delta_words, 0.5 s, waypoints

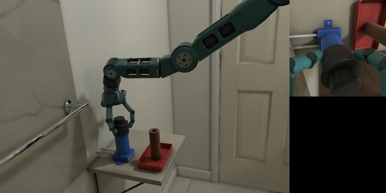R -138 476 978, 16 97 -21, 58 -26 -77, 61, tips 0 -38 152, 34 20 152, -34 20 152. Base. Camera 618, -3 34 94, 100 8 0

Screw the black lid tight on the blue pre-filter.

R right 2 near 1 cw 66 close 15t500522492i472484488m529483487 B500500500
